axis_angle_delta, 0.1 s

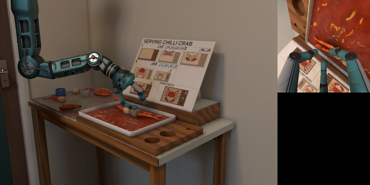R 429 -237 103, 55 -17 -82, -15 95 -29, 38, tips 0 -27 152, 23 14 152, -24 14 153. Base. Camera -135 -1235 434, 47 85 -25, 87 -49 -2

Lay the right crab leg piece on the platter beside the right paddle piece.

position: 0.1 0.4 0.4; rotation: 0.62 -0.17 -0.76 1.6; gripper: 3.9; thumb: 0.0 -0.2 0.0; index: 0.0 0.0 0.0; middle: 0.0 0.0 0.0
base: 0.0 0.0 0.0
